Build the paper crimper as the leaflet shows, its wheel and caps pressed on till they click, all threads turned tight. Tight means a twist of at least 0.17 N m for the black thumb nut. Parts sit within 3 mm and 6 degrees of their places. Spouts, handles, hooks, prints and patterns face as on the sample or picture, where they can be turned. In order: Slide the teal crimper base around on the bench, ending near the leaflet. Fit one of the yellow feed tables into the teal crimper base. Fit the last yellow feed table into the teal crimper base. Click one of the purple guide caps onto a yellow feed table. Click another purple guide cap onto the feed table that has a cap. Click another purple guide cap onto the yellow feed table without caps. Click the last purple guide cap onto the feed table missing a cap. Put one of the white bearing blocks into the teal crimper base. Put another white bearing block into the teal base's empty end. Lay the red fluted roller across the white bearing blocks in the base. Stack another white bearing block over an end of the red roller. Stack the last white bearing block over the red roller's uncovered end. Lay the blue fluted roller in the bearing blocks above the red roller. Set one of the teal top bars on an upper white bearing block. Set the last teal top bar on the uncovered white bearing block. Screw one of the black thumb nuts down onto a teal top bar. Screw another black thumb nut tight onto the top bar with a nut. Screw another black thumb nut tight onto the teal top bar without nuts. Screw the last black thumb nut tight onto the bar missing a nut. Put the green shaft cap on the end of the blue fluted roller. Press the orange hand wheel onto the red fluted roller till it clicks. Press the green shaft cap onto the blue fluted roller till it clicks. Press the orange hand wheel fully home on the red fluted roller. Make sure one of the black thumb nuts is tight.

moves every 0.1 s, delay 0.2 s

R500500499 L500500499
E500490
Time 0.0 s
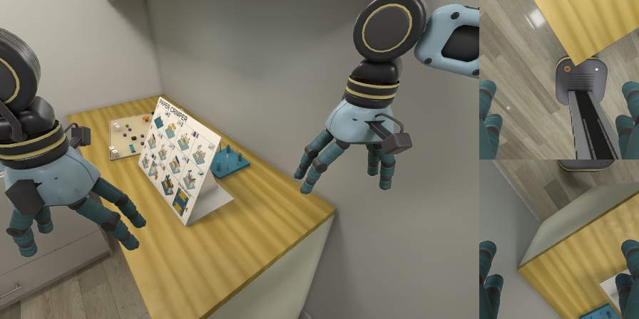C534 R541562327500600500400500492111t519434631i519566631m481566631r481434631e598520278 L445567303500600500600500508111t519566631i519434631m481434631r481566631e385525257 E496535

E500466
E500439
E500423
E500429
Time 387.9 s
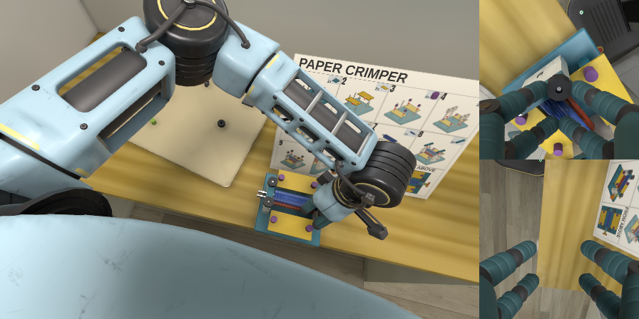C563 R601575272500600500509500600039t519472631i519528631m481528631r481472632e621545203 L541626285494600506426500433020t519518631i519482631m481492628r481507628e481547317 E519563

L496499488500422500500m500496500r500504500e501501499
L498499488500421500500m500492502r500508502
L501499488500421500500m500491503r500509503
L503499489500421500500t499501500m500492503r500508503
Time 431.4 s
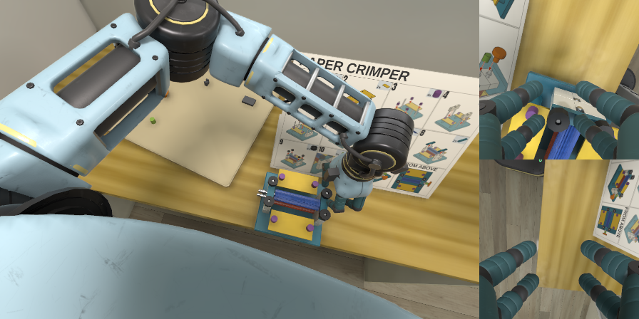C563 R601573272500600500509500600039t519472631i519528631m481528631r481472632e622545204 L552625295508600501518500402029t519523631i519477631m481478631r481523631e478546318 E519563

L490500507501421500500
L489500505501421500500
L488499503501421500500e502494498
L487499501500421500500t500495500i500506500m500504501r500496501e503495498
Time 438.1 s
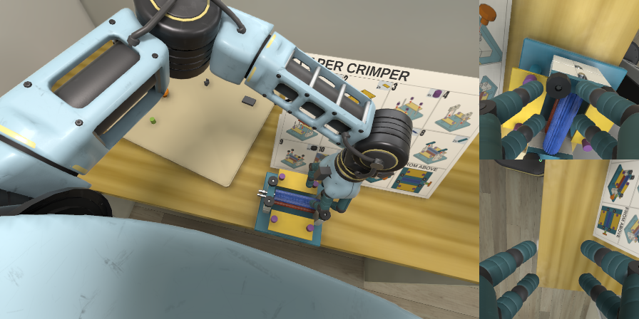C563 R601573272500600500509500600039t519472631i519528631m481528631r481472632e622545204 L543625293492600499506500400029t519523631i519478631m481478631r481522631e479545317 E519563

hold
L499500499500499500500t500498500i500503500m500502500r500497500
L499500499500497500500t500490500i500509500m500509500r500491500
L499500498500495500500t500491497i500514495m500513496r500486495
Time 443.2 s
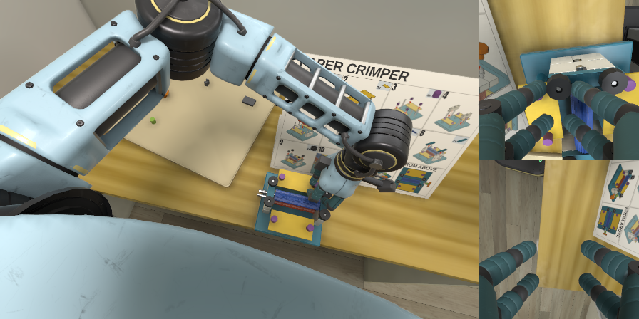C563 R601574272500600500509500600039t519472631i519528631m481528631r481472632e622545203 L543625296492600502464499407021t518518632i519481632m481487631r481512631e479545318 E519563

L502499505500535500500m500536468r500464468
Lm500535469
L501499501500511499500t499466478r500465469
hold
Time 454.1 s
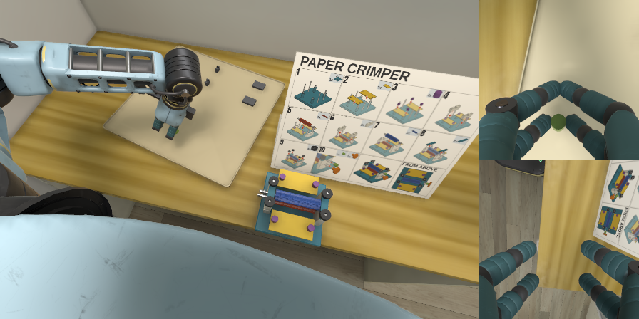C563 R601573272500600500509500600039t519472631i519528631m481528631r481472632e622545203 L452629340465593511527499596000t519507631i519495631m481486631r481513631e402557312 E519563

L557490447489498463500i500505498
L557490447489499463500
L557490448489499463500
L557491448489499462500
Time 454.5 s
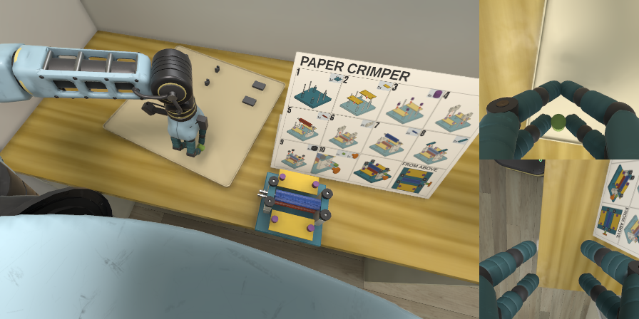C563 R601573272500600500509500600039t519472631i519528631m481528631r481472632e622545203 L470626324502600500526499597000t519508631i519495631m481486631r481513631e397556308 E519563

L558493448489499462500
L552500452490499464500t500498499
L542510461491499467500
L528515472493499475500i500504498
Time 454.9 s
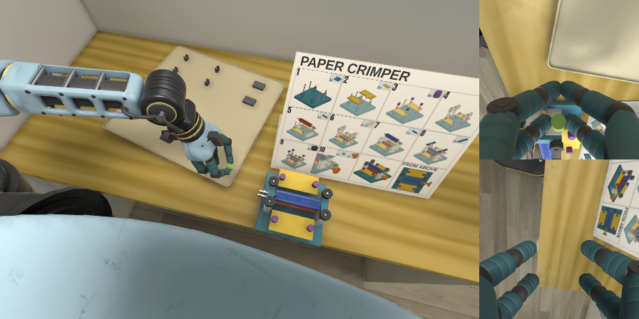C563 R601573272500600500509500600039t519472631i519528631m481528631r481472632e622545203 L489624308539591490525500597000t519508631i519495631m481486631r481513631e393558304 E519563

L516513483496499484500
L508508491
hold
Li500504498
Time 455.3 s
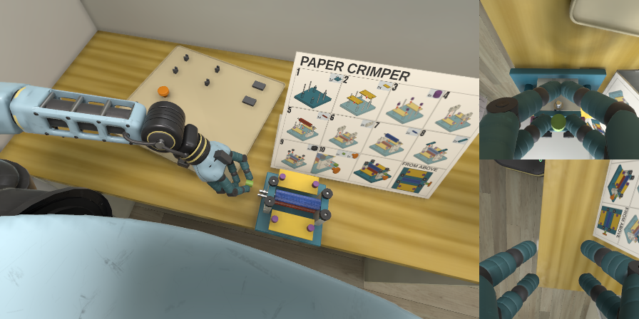C563 R601573272500600500509500600039t519472631i519528631m481528631r481472632e622545204 L498627300560579485524500597000t519508631i519495631m481486631r481513631e392562302 E519563

hold
hold
L500510500e503501504
L500519500
L502522500
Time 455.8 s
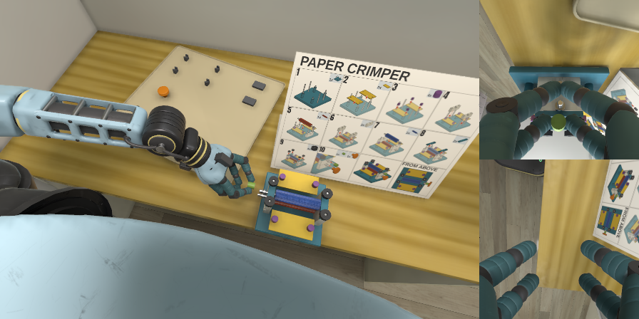C563 R601573272500600500509500600039t519472631i519528631m481528631r481472632e622545204 L500628300562577485524500597000t519508631i519495631m481486631r481513631e392563302 E519563

L504519499i500503498
L505512498t500498499
L505506498
L505502498
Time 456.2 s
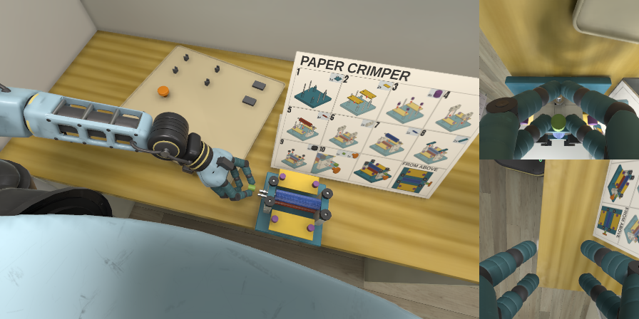C563 R601573272500600500509500600039t519472631i519528631m481528631r481472632e622545204 L500633300562577485524500597000t519508631i519495631m481486631r481513631e394564304 E519563

L504500498500499500500
L505500498
L506499497
L507499498
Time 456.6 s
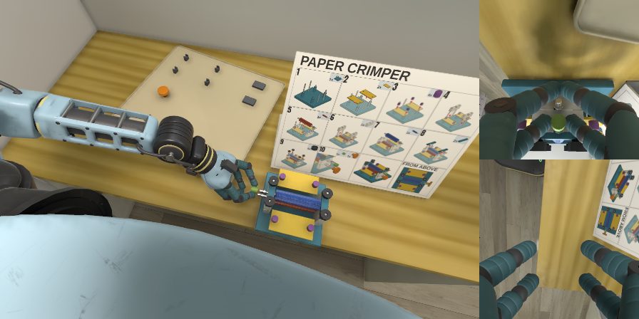C563 R601573272500600500509500600039t519472631i519528631m481528631r481472632e622545204 L502635299562577485524500597000t519508631i519495631m481486631r481513631e396566305 E519563

L506499498
L506500498
L505500497
L504500498
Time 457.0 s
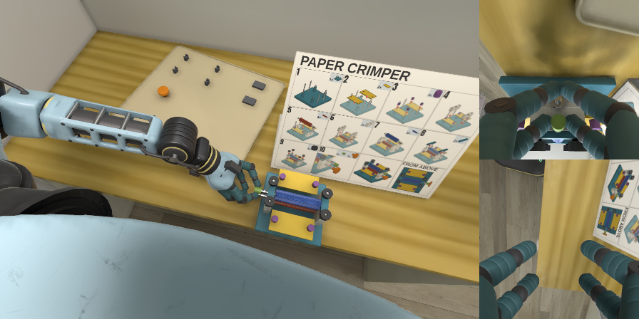C563 R601573272500600500509500600039t519472631i519528631m481528631r481472632e622545204 L504635299562577485523500597000t519508631i519495631m481486631r481513631e398567306 E519563

hold
hold
hold
hold
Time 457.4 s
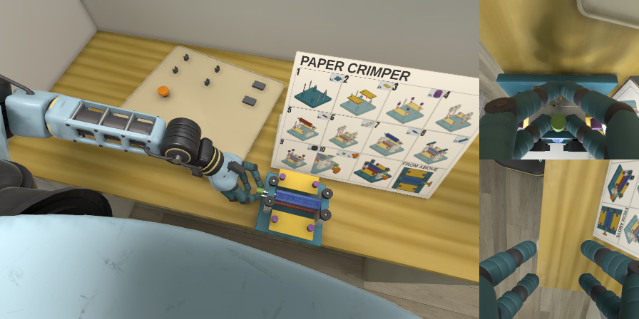C563 R601573272500600500509500600039t519472631i519528631m481528631r481472632e622545203 L506635299562577485523500597000t519508631i519495631m481486631r481513631e399568307 E519563

Lt500500499i500502499m500503499r500497499
Lt500505500i500495500m500500499r500500499
Lt500511500i500487500m500496500r500504500
Lt500512501i500485501m500495501r500506501
Lt500508501r500505501
Li500494500
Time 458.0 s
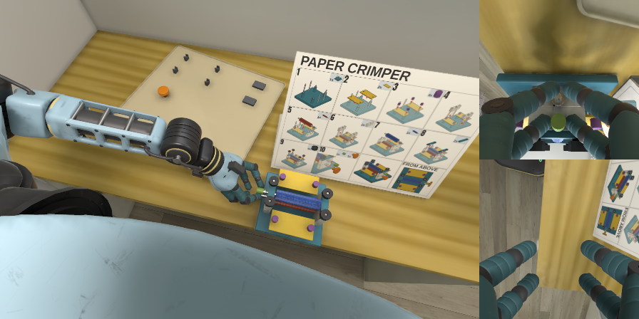C563 R601573272500600500509500600039t519472631i519528631m481528631r481472632e622545204 L506635299562577485523500597006t519513630i519491631m481485630r481514631e399568307 E519563

L499492499i500498500m500499500
L498478500t500499500
L491469509501501504500t500511500i500489500m500488500r500512500
L480468524504502512500t500512500i500488500r500513500
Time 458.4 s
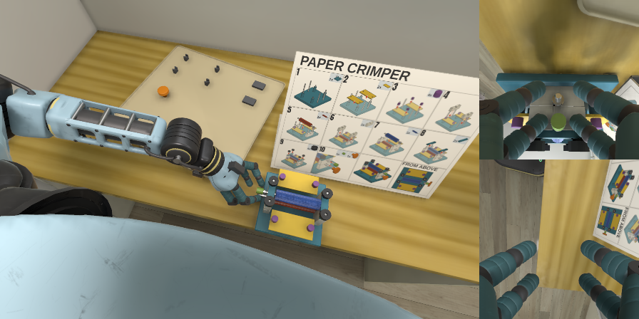C563 R601573272500600500509500600039t519472631i519528631m481528631r481472632e622545204 L506634298562577485523500597024t519520631i519480631m481481631r481519631e399568307 E519563

L470475537505503519500t500509500i500490500
L463485546506504523500
L459493551507504525500m500498500e504482508
L458497553507505526500
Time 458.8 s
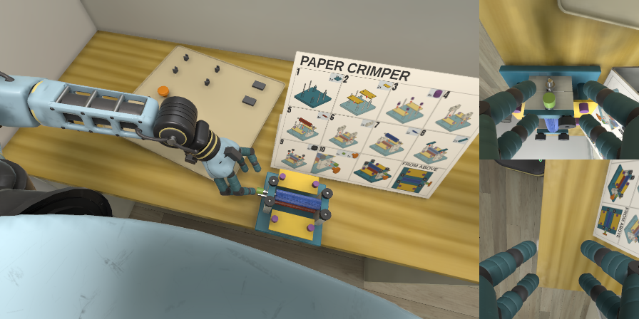C563 R601573272500600500509500600039t519472631i519528631m481528631r481472632e622545204 L501626304555583487524500597044t519531632i519470632m481471631r481530632e397563307 E519563

L457499554508504527500
L457499554508504527500
L457500553509504527500
L457500554509504527500
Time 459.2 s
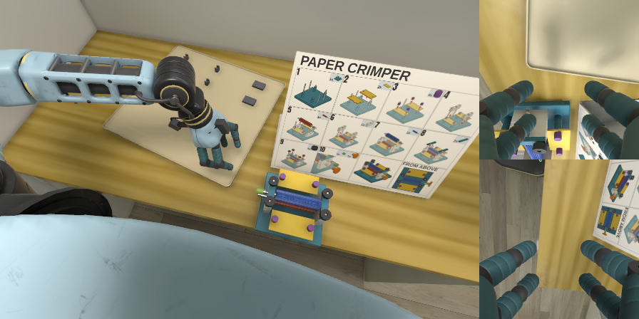C563 R601573272500600500509500600039t519472631i519528631m481528631r481472632e622545203 L488624320531595491529500596046t519531631i519468631m481469631r481532631e398558309 E519563

L457501554510504527500
L456501554510504527500
L456502554511504527500e517494513
L456502553511504527500
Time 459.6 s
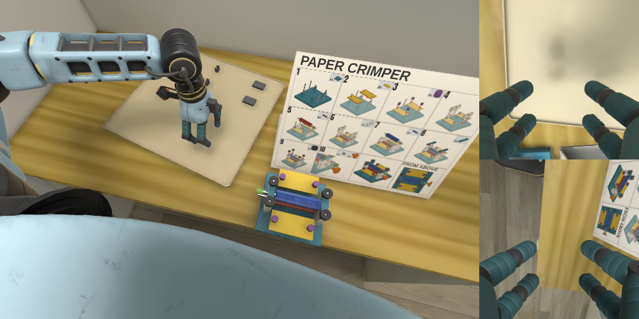C563 R601573272500600500509500600039t519472631i519528631m481528631r481472632e622545203 L474625337503600498533500594046t519531631i519468631m481469631r481532631e401556312 E519563

L456501553511504526500
L457501553511504526500
L457502554512504526500
L456502554512505526500
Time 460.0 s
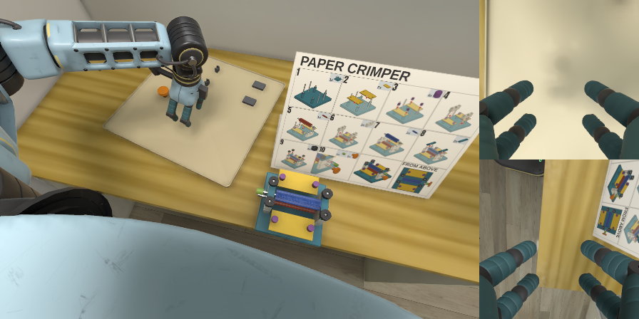C563 R601573272500600500509500600039t519472631i519528631m481528631r481472632e622545203 L460626353476597509537500593046t519531632i519468631m481469631r481532631e406555316 E519563

L456504553513505526500
L456505553513505526500
L460511548513504525500
L467519539512504523500
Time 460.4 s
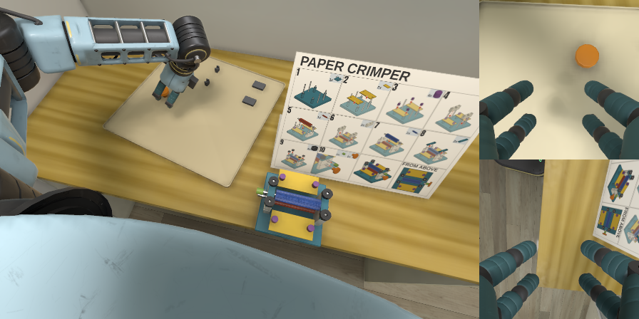C563 R601573272500600500509500600039t519472631i519528631m481528631r481472632e622545203 L449626368455587519540501591046t519531631i519468631m481469631r481532631e412555319 E519563

L477521527510504518500
L487516516
L493509507
hold
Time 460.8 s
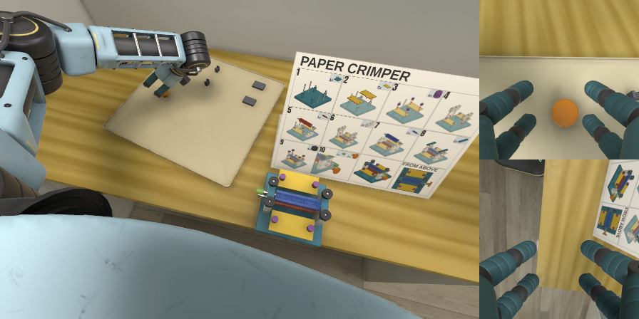C563 R601573271500600500509500600039t519472631i519528631m481528631r481472632e622545203 L436631383435569532544500590046t519531631i519468631m481469631r481532631e419559322 E519563

hold
hold
hold
L499506500
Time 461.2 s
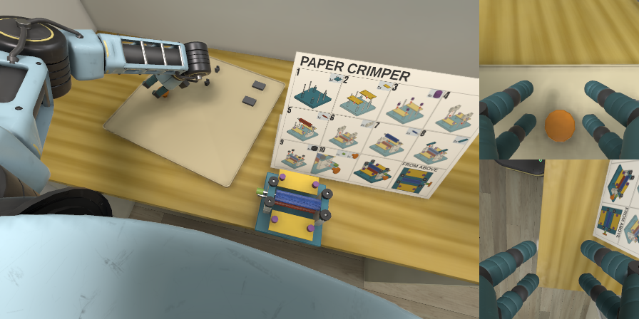C563 R601573271500600500509500600039t519472631i519528631m481528631r481472632e622545203 L434633385432565535546500589046t519531631i519468631m481469631r481532631e420560322 E519563

L499512501
L499514501500499500500
L500512500
L500508500
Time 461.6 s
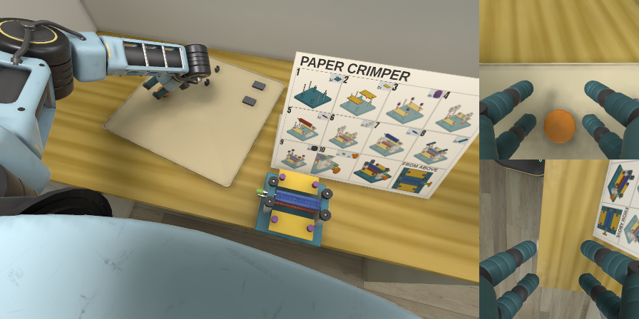C563 R601573271500600500509500600039t519472631i519528631m481528631r481472632e622545203 L434635386432564535546500589046t519531632i519468631m481469631r481532631e421561322 E519563

L500506499500500500500t500494500i500506500m500505500r500494500
hold
L500503499t500494500m500506500
Lt500494500i500506500m500506500r500494500
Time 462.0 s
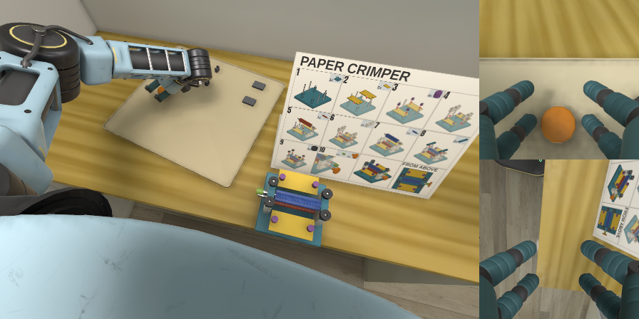C563 R601573271500600500509500600039t519472631i519528631m481528631r481472632e622545203 L434638386432564534545500589041t519528632i519470632m481471631r481530632e423563322 E519563

Lt500494500i500506500m500506500r500494500
Lt500494500i500506500m500506500r500494500
Lt500494499i500506499m500501499r500499499
Lt500494499i500506499
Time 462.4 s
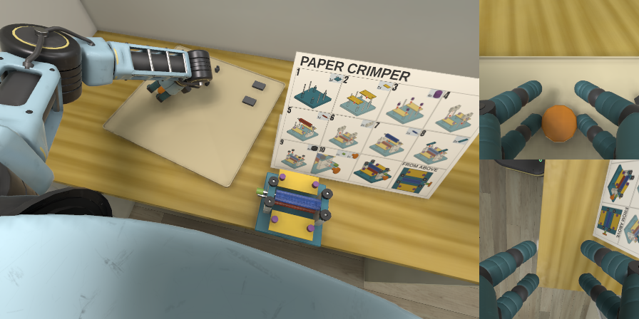C563 R601573271500600500509500600039t519472631i519528631m481528631r481472632e622545203 L434638386432564535545500589027t519521632i519477632m481476632r481525632e423563322 E519563

Lt500494500i500506500
Li500505500m500501500
L499499499t500496500i500504500m500501500r500499500
Lt500495500i500505500m500501500
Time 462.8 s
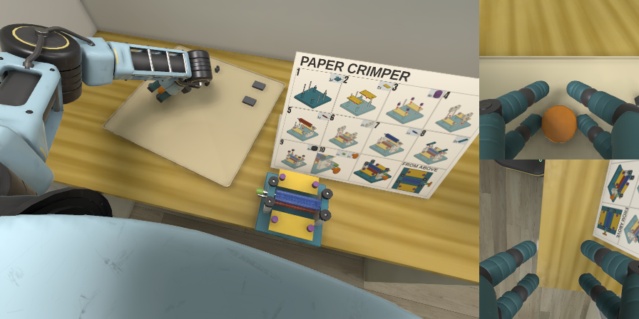C563 R601573271500600500509500600039t519472631i519528631m481528631r481472632e622545203 L434639386432564535545500589013t519514631i519484631m481476631r481525631e423563322 E519563

Lt500495500i500505500m500501500
Lt500495500i500505500
Lt500495500i500505500r500499500
Li500505500
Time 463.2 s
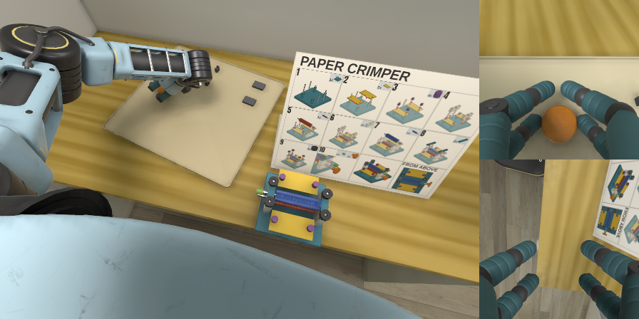C563 R601573271500600500509500600039t519472631i519528631m481528631r481472632e622545203 L434638386432564535545500589003t519508631i519489631m481475631r481525631e423563322 E519563

Li500505500
Lt500496498i500506497m500508498r500492498
L500495498t500497498i500504497m500506498r500494498
L502483496499500498500t500495498i500505497m500507498r500493498
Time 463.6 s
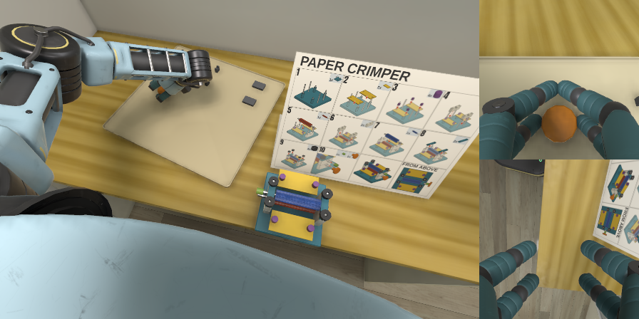C563 R601573271500600500509500600039t519472631i519528631m481528631r481472632e622545203 L434638386432564535545500589000t519506632i519492632m481475631r481525631e423563322 E519563

L507473489497499495500
L515471476494498489500e481479497
L524476463492497483500
L530484454490496479500
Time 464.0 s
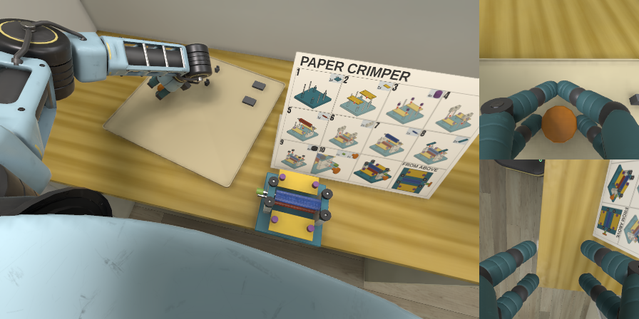C563 R601573271500600500509500600039t519472631i519528631m481528631r481472632e622545203 L435634384433567533545500589000t519504631i519492631m481476631r481524631e421561322 E519563

L533490450489496477500t500497498i500505498
L534493448488496476500
L535495447488496475500
L535496447488496475500t500498499
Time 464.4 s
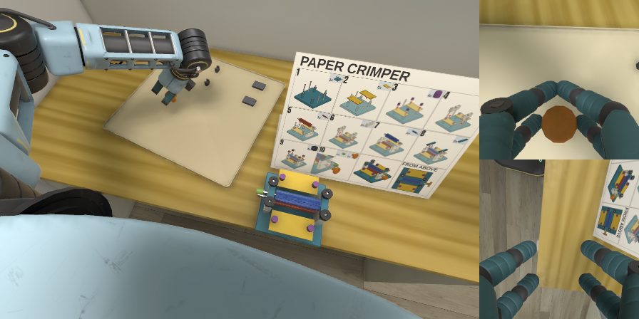C563 R601573271500600500509500600039t519472631i519528631m481528631r481472632e622545203 L445629371449582525542499591000t519504631i519492631m481476631r481524631e414556320 E519563

L535496447488496475500
L535497447488495475500i500504498
L535497447489495474500
L535498447489495474500
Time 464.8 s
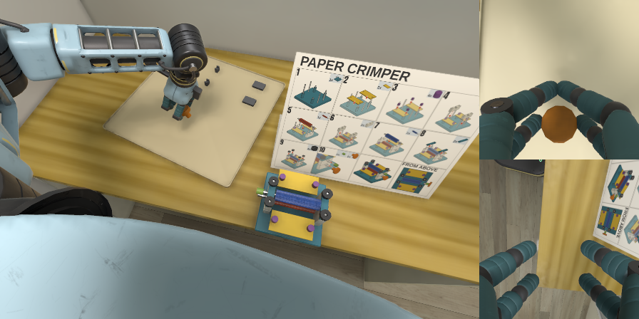C563 R601573272500600500509500600039t519472631i519528631m481528631r481472632e622545203 L456628355471595513539499592000t519505631i519492631m481476631r481524631e407555316 E519563

L535497447490496474500
L535498446490496474500
L535498446490496474500
L535498446490496474500
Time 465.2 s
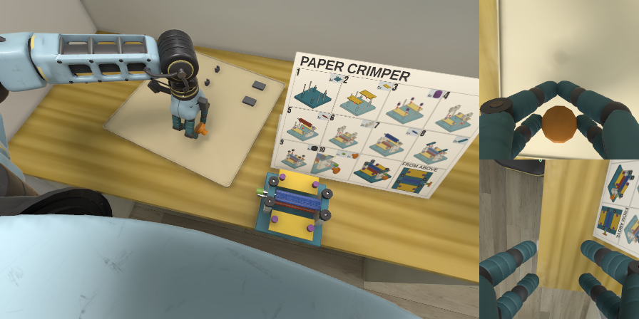C563 R601573272500600500509500600039t519472631i519528631m481528631r481472632e622545203 L468628339497600502534499594000t519505631i519492631m481476631r481524631e401556311 E519563

L535498446490496474500
L536498447491496473500
L535499447491496473500e487503485
L535501446491496473500e489503487
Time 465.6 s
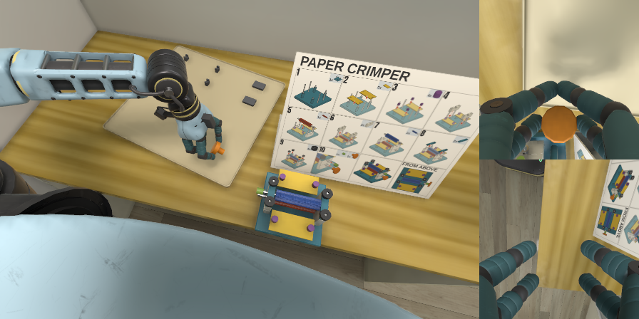C563 R601573272500600500509500600039t519472631i519528631m481528631r481472632e622545203 L478627325520598494531499595000t519505631i519492631m481476631r481524631e395557306 E519563

L533505449492496474500t500498499
L527513457492496475500
L520518468494497479500
L512516480496498486500i500503498
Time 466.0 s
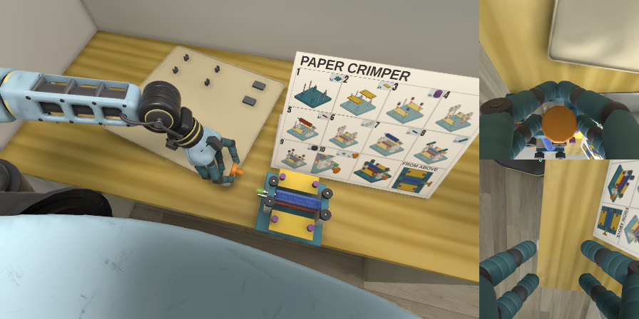C563 R601573272500600500509500600039t519472631i519528631m481528631r481472632e622545204 L491627307549586487526499596000t519505631i519492631m481476631r481524631e392558302 E519563

L506511489
hold
hold
hold
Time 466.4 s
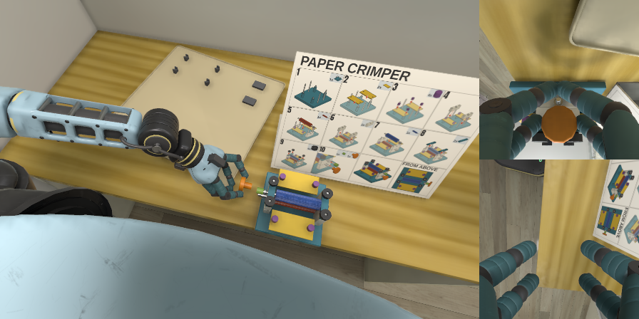C563 R601573272500600500509500600039t519472631i519528631m481528631r481472632e622545204 L495632301561577485524500597000t519505631i519492630m481476631r481524631e391561301 E519563

hold
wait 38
L500507498500499499500
L501514498
L502521498499499499500
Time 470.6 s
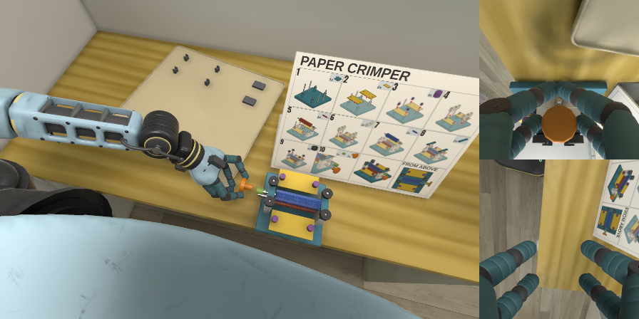C563 R601573272500600500509500600039t519472631i519528631m481528631r481472632e622545204 L496632301562577485524500597000t519505631i519492630m481476631r481524631e391562300 E519563

L503523498500499499500
L503521498
L504517497500499500500
L505510497
